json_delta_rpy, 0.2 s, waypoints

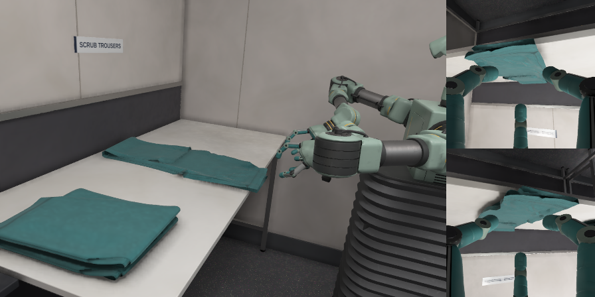R 478 -96 918, 74 24 -63, 3 92 39, 64, tips 0 -40 147, 34 20 146, -35 20 146. L 478 102 918, 73 -24 -63, -3 92 -39, 64, tips 0 40 146, 35 -20 147, -35 -20 147. Base. Camera 361 1161 1299, 29 -91 -31, -94 -33 8

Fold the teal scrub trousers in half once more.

{"right": {"position": {"x": 9.1, "y": 4.1, "z": -25.0}, "rotation": {"roll": 0.7, "pitch": -2.1, "yaw": 0.5}, "grip": 0.47, "thumb": {"thumb_x": 0.0, "thumb_y": -0.1, "thumb_z": 0.1}, "index": {"index_x": 1.0, "index_y": 1.0, "index_z": 0.0}, "middle": {"middle_x": -1.0, "middle_y": 1.0, "middle_z": 0.0}}, "left": {"position": {"x": 8.9, "y": 2.1, "z": -25.0}, "rotation": {"roll": -0.8, "pitch": -2.4, "yaw": -0.5}, "grip": 0.47, "thumb": {"thumb_x": 0.0, "thumb_y": 2.0, "thumb_z": 0.0}, "index": {"index_x": 0.6, "index_y": -0.9, "index_z": 0.0}, "middle": {"middle_x": -1.0, "middle_y": -1.0, "middle_z": 0.0}}}
